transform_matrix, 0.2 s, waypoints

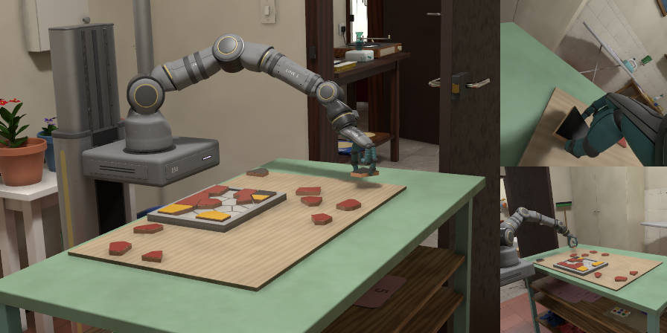R 661 121 55, 2 0 -100, 93 -38 2, 26, tips 13 12 104, 13 64 106, 6 37 58. Base. Camera 1456 -1722 552, -51 83 -23, 86 52 -4
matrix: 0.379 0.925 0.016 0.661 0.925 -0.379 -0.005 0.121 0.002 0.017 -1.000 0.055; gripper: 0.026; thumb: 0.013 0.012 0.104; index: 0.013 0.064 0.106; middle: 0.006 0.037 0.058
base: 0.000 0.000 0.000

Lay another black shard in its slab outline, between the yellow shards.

matrix: 0.066 0.998 0.017 0.613 0.998 -0.066 0.000 0.078 0.001 0.017 -1.000 0.075; gripper: 0.012; thumb: 0.013 0.023 0.103; index: 0.014 0.052 0.103; middle: 0.006 0.037 0.055
